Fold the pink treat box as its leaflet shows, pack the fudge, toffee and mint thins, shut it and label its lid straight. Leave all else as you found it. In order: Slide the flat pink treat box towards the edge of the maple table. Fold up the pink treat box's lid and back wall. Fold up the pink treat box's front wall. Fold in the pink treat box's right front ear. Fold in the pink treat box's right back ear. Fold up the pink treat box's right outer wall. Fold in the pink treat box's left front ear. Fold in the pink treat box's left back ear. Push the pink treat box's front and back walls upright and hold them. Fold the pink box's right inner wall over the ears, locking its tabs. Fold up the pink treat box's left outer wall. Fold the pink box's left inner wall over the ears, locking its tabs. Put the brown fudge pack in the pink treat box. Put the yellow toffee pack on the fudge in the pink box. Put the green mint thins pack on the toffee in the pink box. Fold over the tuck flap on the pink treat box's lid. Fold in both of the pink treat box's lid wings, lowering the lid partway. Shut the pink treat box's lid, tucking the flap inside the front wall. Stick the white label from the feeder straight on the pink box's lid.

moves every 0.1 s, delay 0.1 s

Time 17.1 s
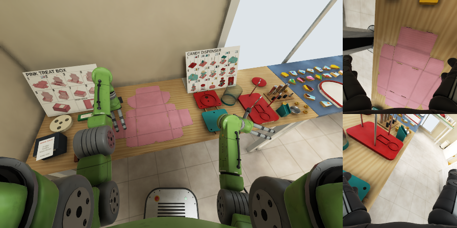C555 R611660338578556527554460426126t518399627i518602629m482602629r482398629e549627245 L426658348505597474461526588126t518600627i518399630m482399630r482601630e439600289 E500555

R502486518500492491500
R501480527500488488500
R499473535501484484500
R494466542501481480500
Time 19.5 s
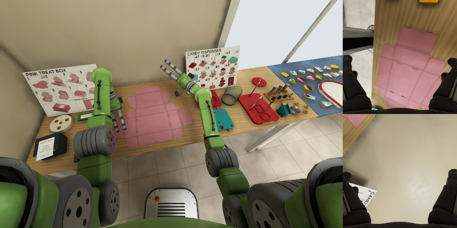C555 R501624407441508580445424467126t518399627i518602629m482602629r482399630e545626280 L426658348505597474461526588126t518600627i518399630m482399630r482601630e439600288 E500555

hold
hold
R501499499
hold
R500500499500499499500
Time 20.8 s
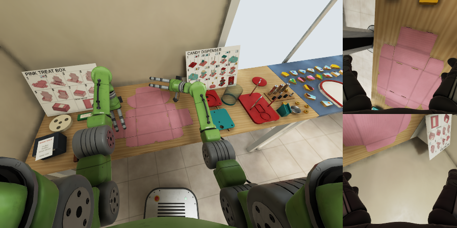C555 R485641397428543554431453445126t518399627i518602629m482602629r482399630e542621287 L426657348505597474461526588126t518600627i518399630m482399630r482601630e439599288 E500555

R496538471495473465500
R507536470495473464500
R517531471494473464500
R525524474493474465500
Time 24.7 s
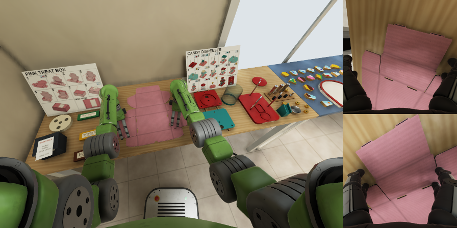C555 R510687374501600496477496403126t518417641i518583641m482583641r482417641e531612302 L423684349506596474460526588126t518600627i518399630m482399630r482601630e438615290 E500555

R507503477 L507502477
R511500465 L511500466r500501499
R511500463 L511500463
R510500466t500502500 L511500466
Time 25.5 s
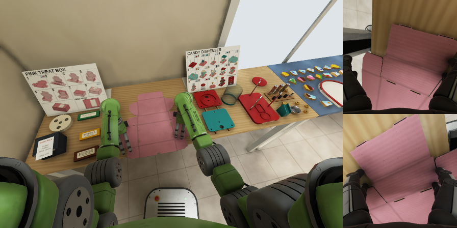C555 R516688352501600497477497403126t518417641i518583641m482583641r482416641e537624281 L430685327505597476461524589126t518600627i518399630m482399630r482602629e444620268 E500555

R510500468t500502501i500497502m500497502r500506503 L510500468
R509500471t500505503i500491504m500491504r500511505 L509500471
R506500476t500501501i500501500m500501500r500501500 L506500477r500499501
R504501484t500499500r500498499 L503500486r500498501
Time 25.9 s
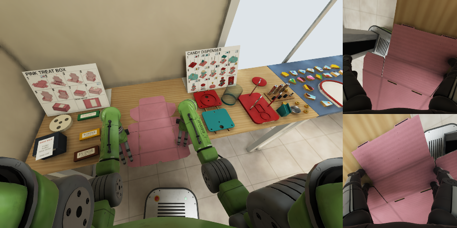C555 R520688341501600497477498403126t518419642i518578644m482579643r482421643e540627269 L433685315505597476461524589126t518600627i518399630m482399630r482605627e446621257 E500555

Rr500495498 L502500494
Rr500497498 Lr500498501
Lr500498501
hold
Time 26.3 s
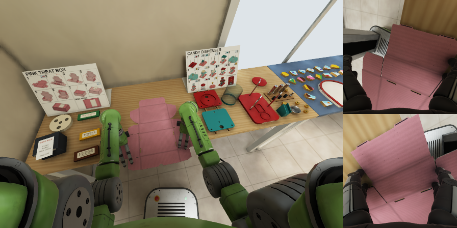C555 R521688338501600497477497403126t518417641i518583642m482583642r482416641e542627266 L434685313505597475461525589126t518600627i518399630m482399630r482602629e447620253 E500555

R497491497500500501500t500508504i500492504m500493504r500506504 L497488500500500499500
R492475495501502501500t500514505i500487505m500487505r500511506 L492468503501500498500r500501499e497493506
R483471491501505501500i500487504m500486504r500511505e499492498 L488461514503501494500e493491514
R469483485502508502500i500491502m500489502r500511503e495498492 L485471528507502489500e488493524
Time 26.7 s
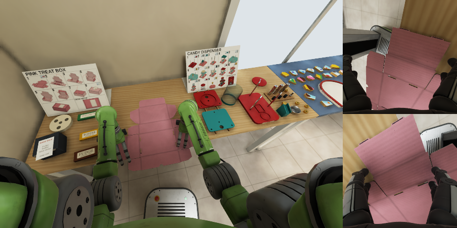C555 R518682336500600498475498403126t518427646i518574645m482574646r482423645e541626265 L432678314508597477461524589126t518600627i518399630m482399630r482600630e447619253 E500555

R460495481503510502500i500493501m500494501r500508502e495501488 L485483537509503485500
R457498480503511502500t500501500i500494500m500495500r500507500e494499488 L485490541510503484500
R458499480503511503500t500504500i500495500m500496500r500505500 L486493542511502485500
R459499480503511503500t500503500r500504500 L487494541512502485500
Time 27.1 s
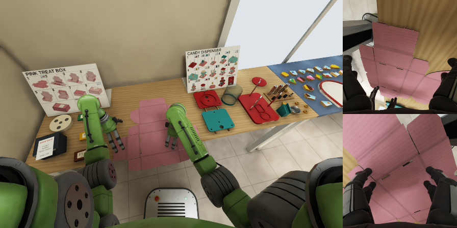C555 R501679329498600503461501408117t518431647i518564647m482564647r482434647e539625260 L426671330528595488470521593126t518600627i518399630m482399630r482600630e440616265 E500555

R458499480504512503500t500504500 L488493541512502484500
R458499479504512503500t500503501i500493501m500493501r500507501 L488493540511502484500
R459499479503511503500t500514502i500478502m500478502r500523502 L487494541511502485500
R459499480503511503500t500501500i500499500m500499500r500502500 L487495541512502485500
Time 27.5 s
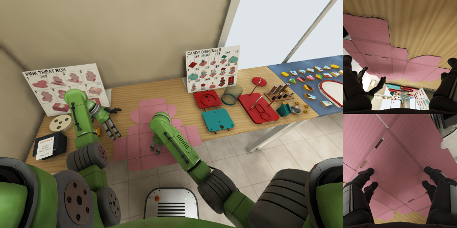C555 R483679321495599509445505416106t518437647i518559647m482559647r482440647e536625257 L421668349549587500477513597126t518600627i518399630m482399630r482600630e430614279 E500555

R463505482503510503500i500508499m500508499r500493499 L488495541512501485500
R470515485502508502500 L488495541512501485500
R482517490501505501500 L491495532509501488500
R493509495 L497497516
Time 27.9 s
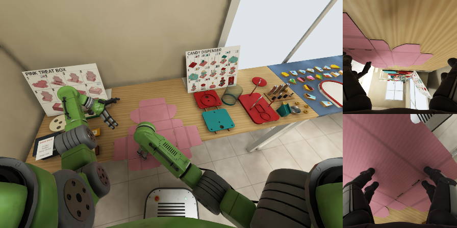C555 R469683314494599513435506425108t518437647i518561647m482561647r482439647e532625256 L417665366568573511482502598126t518600627i518399630m482399630r482600630e417610293 E500555

hold
R502499498
hold
L501499499501500500500
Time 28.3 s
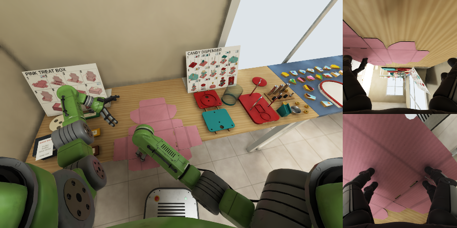C555 R468685314494599514434506425109t518437647i518562647m482562647r482438647e531626256 L416665368570571512482500598126t518600627i518399630m482399630r482600630e414608297 E500555

hold
R500500501
R500500501
hold
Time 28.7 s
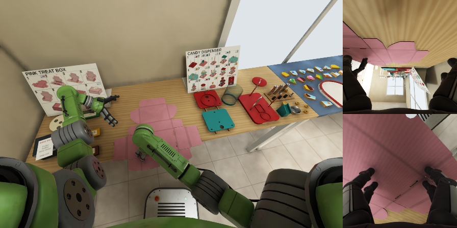C555 R467685314494599514434506425109t518437647i518562647m482562647r482438647e531626256 L416665369570570513482500598126t518600627i518399630m482399630r482600630e414608297 E500555

hold
hold
R501505499
R501510499502500501500
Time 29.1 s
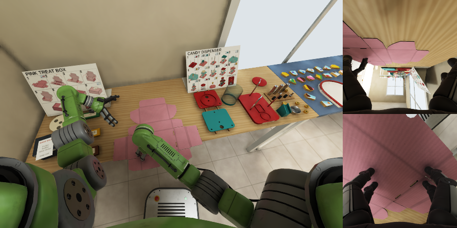C555 R467685314494599514434506425109t518437647i518562647m482562647r482438647e531626256 L416665369570570513482500598126t518600627i518399630m482399630r482600630e414608297 E500555

R502510497508500502500
R502507496514500503500
R502507495517500503500
R502507496518500503500
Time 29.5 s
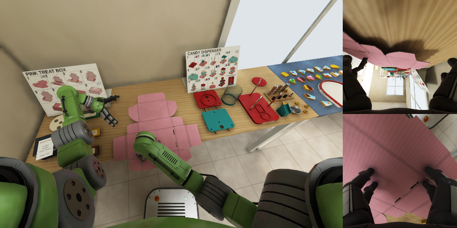C555 R467687314491596527434514427110t518436647i518563646m482562647r482438647e534628253 L416665369570570513482500598126t518600627i518399630m482399630r482600630e414608297 E500555

R502508496518500503500t500501500
R502508497518500503500i500501500m500501500
R503509497519500503500 L500500500
R502509498519500503500t500502501
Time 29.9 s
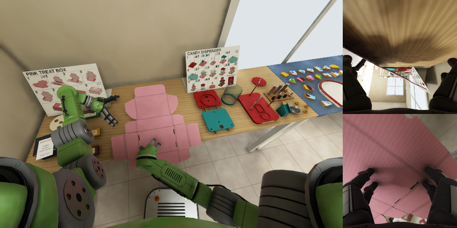C555 R467687313486583554432531434110t518436646i518563647m482562647r482438647e544633245 L416665369570570513482500598126t518600627i518399630m482399630r482600630e414608298 E500555

R502509499518500503500m500501500
R502509499518500503500
R502510500519500502500m500502500
R502510501517500502500t500503501 L504500502
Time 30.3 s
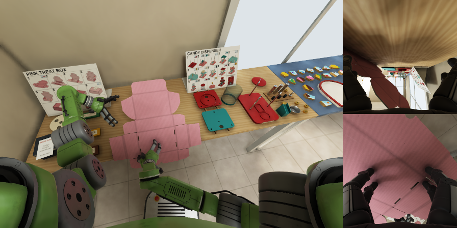C555 R467687313483568571430543442111t518436646i518563646m482562646r482438647e549636243 L416665369570570513482500598126t518600627i518399630m482399630r482600630e414608298 E500555

R501509502511499501500 L521500505
L541501509
L551501511
Rt500505501 L552500511
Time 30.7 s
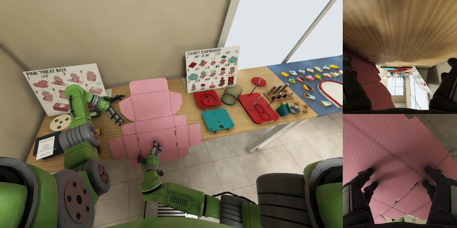C555 R467687312481558579430548448112t518435646i518563646m482562646r482438647e552638242 L427665372570571513482500598126t518600627i518399630m482399630r482600630e419610297 E500555

R501506505500500499500 L549499509
Ri500499501 L544499507
Rt500505501 L536496503
L527494500
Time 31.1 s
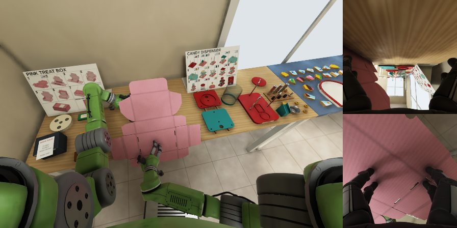C555 R467687312481558579429548448112t518436646i518564647m482563646r482438647e552638242 L448664374569571513482500598126t518600627i518399630m482399630r482600630e431615294 E500555

R502506505498497501500 L514499502
R503506504497494504500t500505501i500498501 L503505507
R503506504496493505500 L499509509
R503505504496494506500i500497500m500499500 L499509508
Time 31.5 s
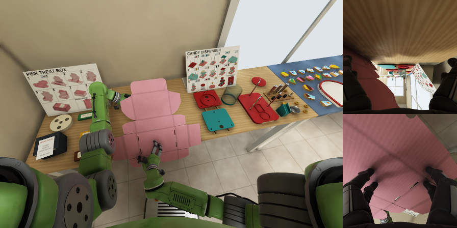C555 R468687312475559577430544443112t518436646i518564647m482564646r482438647e554637241 L452664376570571513482500598126t518600627i518399630m482399630r482600630e433616295 E500555

R503505504496494506500t501506501 L499510507
R503505503496494507500 L498510507
R503506503495494508500t501506502i500496501 L499510506m500498499
R503506503494494508500t502507502 L499510506
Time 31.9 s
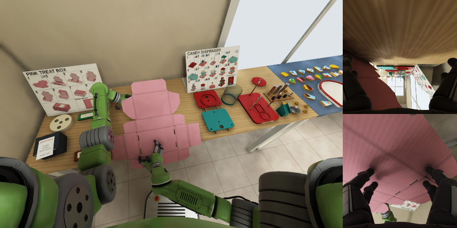C555 R468686312465560572432536437112t517436646i518565646m482563646r482438647e560636238 L451668378570570512483500598126t518600627i518399630m482399630r482600630e432615298 E500555

R503506503494494508500i500495501 L500511505m500498498
R503506503494494509500i500495502 L500512504m500498498
R503507503493495510500 L500512503m500497497
R503507503493495510500t503507502i500496501 L500512502m500496496
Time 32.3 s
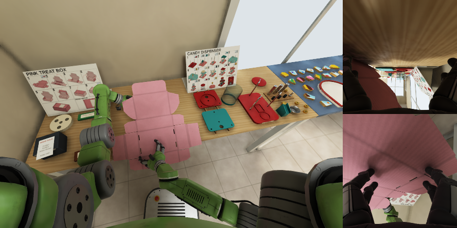C555 R469685312455560566433526431110t517437646i518563647m482563646r482438647e564635235 L451673380570570512483500599126t518600627i518399630m482400631r482600630e431615300 E500555

R503508502493496510500 L500512501m500495496
R502508501492496510500 L500512501m500494495
R502509500492496510500t504504502 L500512500
R502509500493497510500i500501500 L501511497m500494494
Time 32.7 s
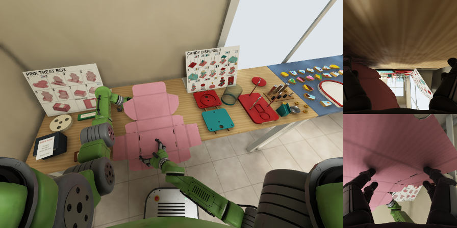C555 R470684312446558561433514427104t517439647i518560647m482563646r482438647e565634231 L451678380570570513483500598126t518600627i518399630m482400631r482600630e430616301 E500555

R501509499494497507500t504503502i500502500 L502502490m500493493
R500510498495498504500t504502501i500503500 L504492483m500492492
Rt504500501 L505488478m500490491
Rt504499500i500502499 L505490476m500490491
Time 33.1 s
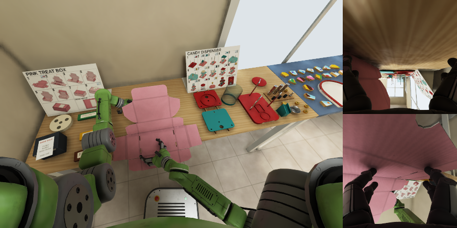C555 R471684312442556559433508427105t518441648i518562647m482563646r482438647e566633228 L452677376570571513482499598126t518600627i518399630m482401631r482600630e432619297 E500555

Ri500500499 L504495478m500490491
Rt504499500 L504498482m500490491
Rt504499500 L503501483i500498499m500491491
Rt504499500 L503504483i500496497
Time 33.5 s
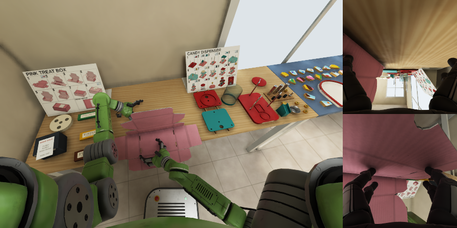C555 R470684312442556559433507426107t518439647i518563646m482563646r482438647e566633229 L454675367569571514482499598126t518600627i518401631m482395627r482600630e435623287 E500555

Rt504499500i500500501 L504507483m500498497
Rt503499499 L503508486i500491493m500500499
Rt503499499i500501501 L501505497i500490491m500500499
L498501509i500490491m500498499
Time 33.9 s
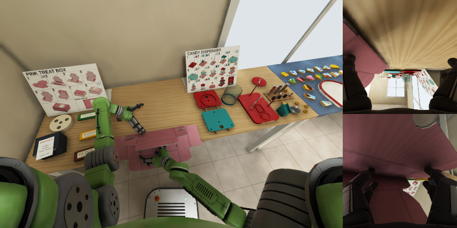C555 R470684312440556557434506425108t519437647i518561647m482563646r482438647e565633228 L454677362570571513482499598126t518600627i518402632m482400630r482600630e436626281 E500555

Ri500502500 L496499515i500492492m500497498
Ri500503500 L496499516i500494494
L496500516
Rt502500501i500504500 L497500516
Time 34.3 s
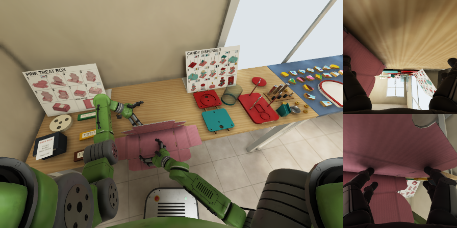C555 R470684312440556557434505425108t519437646i518561647m482563646r482438647e565633228 L453677367570570512483500598126t518600627i518397628m482397628r482600630e434624287 E500555

Ri500504499 L497502517
Ri500504499 L496505518
Rt502501500 L496508519i500498499
Ri500505499 L496510519i500499500
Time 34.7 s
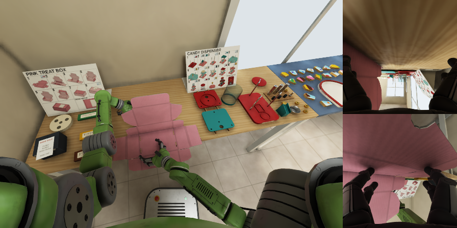C555 R470684312440556557434505425109t519437647i518562647m482563646r482438647e565633228 L452678375570570512483500598126t518600627i518397628m482398629r482600630e432620295 E500555

Rt501501500 L496513517i500502502
L497513514i500503502
L498509508
hold
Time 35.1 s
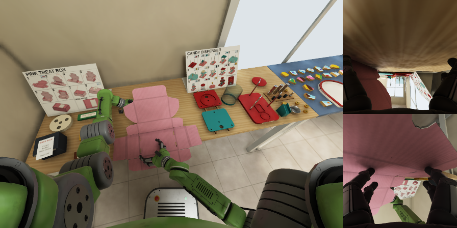C555 R470684312440556557433505426109t519437647i518563647m482563646r482438647e565633228 L451684381570570512483500599126t518600627i518398629m482398629r482600630e429616304 E500555

hold
hold
hold
Rt502500500
hold
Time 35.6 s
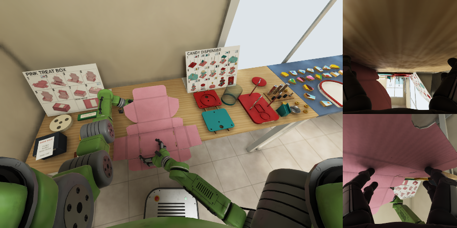C555 R470684312440556557433505426109t519437646i518563647m482563646r482438647e565633228 L451684382570570513482500598126t518600627i518398629m482398629r482600630e429615304 E500555

Ri500504499 L500500500
hold
L500500500
Ri500504499
hold
L488501500500496502500t500494506i500507504m500507504r500493504
L468503500499490505500t500488510i500513508m500513508r500488508
L453501498498487507500t500488509i500513508m500513508r500487508
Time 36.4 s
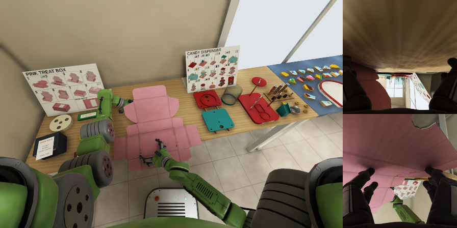C555 R470684312440556557433505426110t519437646i518564646m482563646r482438647e565633228 L447685382568572515478500598126t518597631i518402632m482402631r482597632e428616302 E500555

Rt501500501i500503500 L447495495497488508500t500488508i500512508m500512508r500489507
R501498498 L448488491497491509500t500496503i500506504m500506504
R501479498 L451481486496494510500t500498502i500505504m500505504r500496503
R500470499t501500500i500501500 L454475483496496510500t500498502m500503502
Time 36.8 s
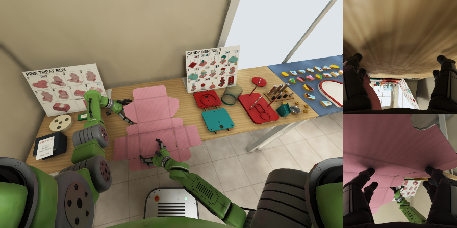C555 R470684312441557557433505425112t519437647i518565646m482563646r482438647e566633228 L428683380557579522464500593126t518585639i518414639m482414639r482585640e424617299 E500555

R500479499t500500499i500498500 L455472482496497510500t500499501i500505502m500505502r500496502
Rt499500499i500497500 L466478477497498508500t500492504i500514506m500514506r500486506
L483489470t500499501i500499500m500499500r500501500
L497498472i500496499m500496499
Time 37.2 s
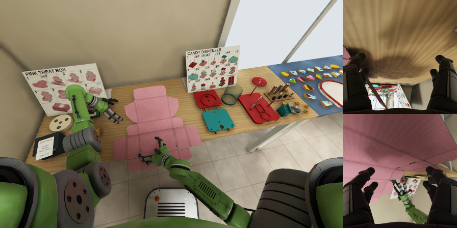C555 R470676311441557556434504425111t519437647i518564646m482563646r482438647e567631227 L409673373545587521459499591126t518582642i518421643m482421643r482579643e420614293 E500555

L502500486499501500500i500494497r500507497
Lt500501499
hold
hold
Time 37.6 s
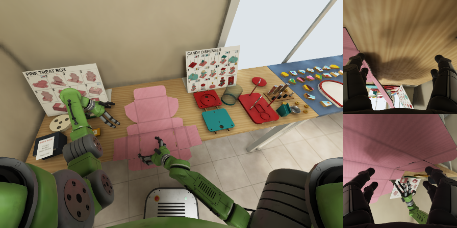C555 R470676312440557556434504425110t518437646i518563646m482563646r482438647e566631227 L408673366544587520460500591126t518583642i518418642m482417642r482583642e421617288 E500555

hold
L501498498
R501499497 L501498497
L501498498
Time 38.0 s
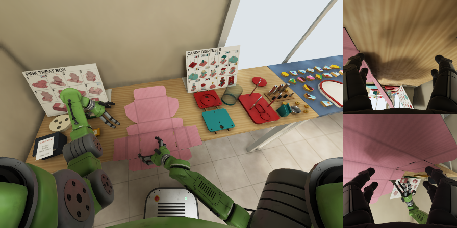C555 R470676311440557556434504425110t518437646i518563646m482563646r482438647e567631227 L408673366544587519460500592126t518583641i518417641m482417642r482583641e421617288 E500555

hold
R501500499
hold
B499500501
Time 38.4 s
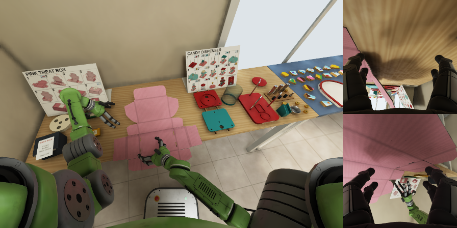C555 R470676311440557556434504425110t518437646i518563646m482563646r482438647e567630227 L408673366544587519460500592126t518583641i518417641m482417642r482583641e421617288 E500555

B490499510
B475497526
B460495542
B452494550
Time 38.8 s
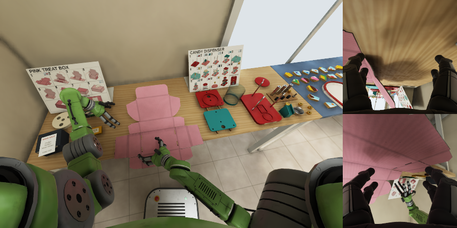C556 R470676309440558556434504425110t518437646i518563646m482563646r482438647e567630223 L408673364544588519460501592126t518583641i518417641m482417642r482583641e421616284 E500555

L501495492 B451494550
B458495542
B474497527
hold
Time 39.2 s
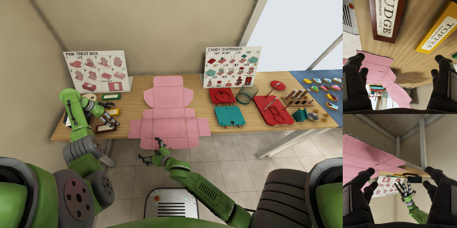C555 R471675312441557557434505425110t518437646i518563646m482563646r482438647e568631230 L408672367545587520460499592126t518583641i518417641m482417642r482583641e422617291 E500555

hold
hold
hold
hold
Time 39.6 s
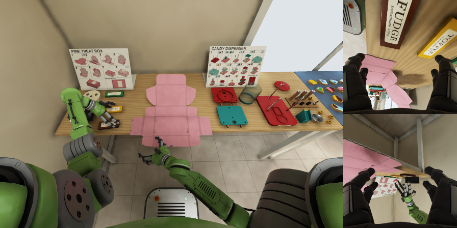C556 R470676311440558556434504425110t518437646i518563646m482563646r482438647e566631226 L408673365544588519460501592126t518583641i518417641m482417642r482583641e421616287 E500555

hold
hold
L502500500
hold
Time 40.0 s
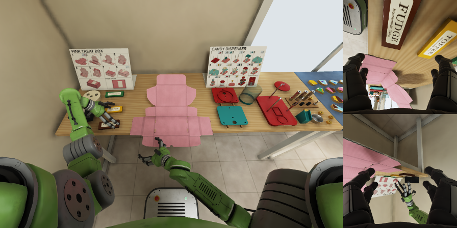C555 R470676311440557556434505425110t518437646i518563646m482563646r482438647e567631228 L408672366544587520460500592126t518583641i518417641m482417642r482583641e421617289 E500555

hold
R505504500500507499500 L514500499499493501500
R510507499500514498500e506508506 L527500497497486503500e512506491
R513507497500517499500e504507504 L533500496496483503500e526513481
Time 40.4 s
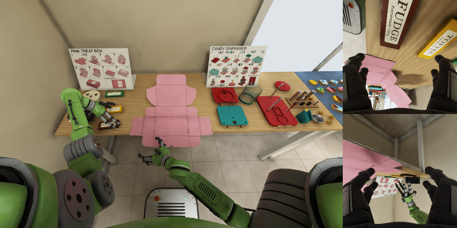C556 R471677311443558558431505428110t518437646i518563646m482563646r482438647e568631226 L410673365543588520457501590126t518583641i518417641m482417642r482583641e423618286 E500555

R515507497500518499500e504506508 L534500497497482503500e514509490
R517509496499518499500e502502506 L533502498497482503500e524512482
R518509496499518500500e504504508 L532502499497483504500e514506490
R521510494498518500500e502502504 L532502499497483503500e521508485
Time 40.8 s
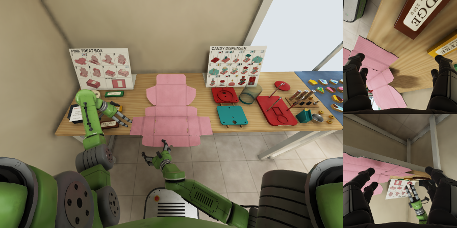C555 R478681311462559571414506450110t518437646i518563646m482563646r482438647e570633231 L425673365532591526432502574126t518583641i518417641m482417642r482583641e436622278 E500555

R524509493498518500500e505500505 L532501498497483503500
R528508491497517500500e507498503 L533502497496483503500
R531508491496517501500e508498501 L533501498496483503500
R535508493495517501500e508497497 L533501499497483503500
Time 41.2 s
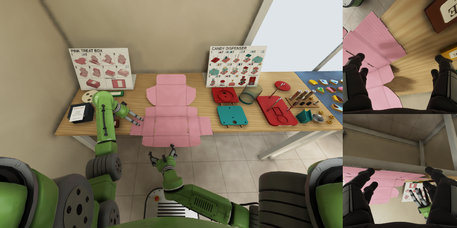C555 R488684308479561576405504470110t518437646i518563646m482563646r482438647e572633233 L437674365522594527418502557126t518583641i518417641m482417642r482583641e442624273 E500555

R537508496494517501500e509498493 L532502499497483503500
R538509500493515501500e508500488 L532502499496483502500
R536514503493513501500 L531501499496483502500
R522525506495509501500 L532501499497483503500
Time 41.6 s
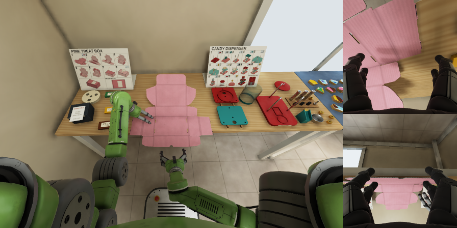C555 R504688307495568573400501493110t518437646i518563646m482563646r482438647e576632230 L450675365510596527406501534126t518583641i518417641m482417642r482583641e448624272 E500555

R508534510 L532501499497483503500
R501526519 L531505498496483503500
R500511525 L528509499497484502500
R499501518 L518521499498490501500
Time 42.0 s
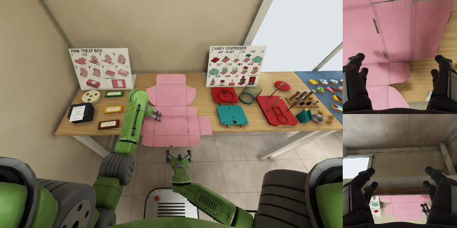C555 R510699312500571571400500501110t518437646i518563646m482563646r482438647e571635227 L463676365499597523400497509126t518583641i518417641m482417642r482583641e453622274 E500555

L507530499499496500500
L501528499
R500498499 L500519498
R500489502 L500512498
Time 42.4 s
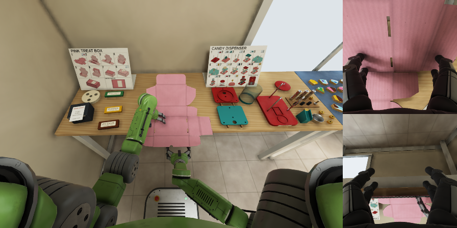C555 R510700316500571570400500501110t518437646i518563646m482563646r482438647e568636226 L468686364496598521400496500126t518583641i518416640m482417642r482583641e456624276 E500555

R500479506 L500510497i500503502
R500475506 Li500504503
R500477505 Li500505504
R499478506 Li500506504
